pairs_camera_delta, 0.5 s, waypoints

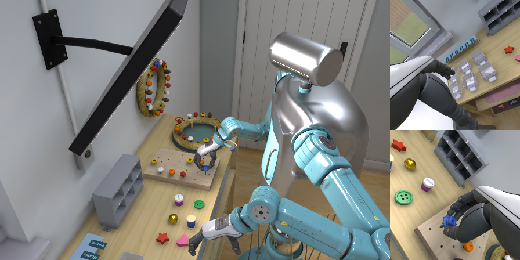R 48 162 1448, 0 83 55, -100 3 -4, 22, tips 14 29 124, 26 65 125, 7 66 125. L 56 321 873, 1 83 56, 100 4 -6, 96, tips 15 12 123, 21 -106 124, 4 -106 125. Base. Camera 1026, -1 -83 -56

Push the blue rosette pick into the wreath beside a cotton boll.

R: position x=-43 y=-123 z=+140 rotation rx=+0.5 ry=+9.3 rz=+6.1 grip=-15 thumb thumb_x=+4 thumb_y=+33 thumb_z=-14 index index_x=-4 index_y=-18 index_z=-7 middle middle_x=-1 middle_y=-17 middle_z=-7 | L: position x=+0 y=+0 z=+0 | base forward=+0 left=+0 turn_left=+0.0
